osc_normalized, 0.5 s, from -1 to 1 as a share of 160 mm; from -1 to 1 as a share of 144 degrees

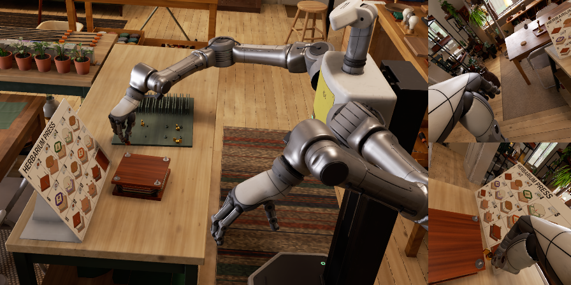R 772 -109 135, 0 0 -100, 70 72 0, 0, tips 17 44 134, 17 59 136, 7 49 68, -11 47 61. L 403 615 408, 0 0 -100, -97 -26 0, 104, tips 9 10 133, 25 -112 135, 6 -113 135, -11 -113 131. Base. Camera 507 1358 1107, -3 -83 -55, -100 0 6

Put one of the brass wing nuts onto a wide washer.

[0.000, 0.004, -0.044, 0.000, 0.000, 0.000, 1.00, 0.000, 0.000, 0.000, 0.000, 0.000, 0.000, 0.000, 0.000, 0.000, 0.000, 0.000, 0.000, 0.000, 0.000, 0.000, 0.000, 0.000, 0.000, -1.00, 0.000, 0.000, 0.000, 0.000, 0.000, 0.000, 0.000, 0.000, 0.000, 0.000, 0.000, 0.000, 0.000, 0.000, 0.000]
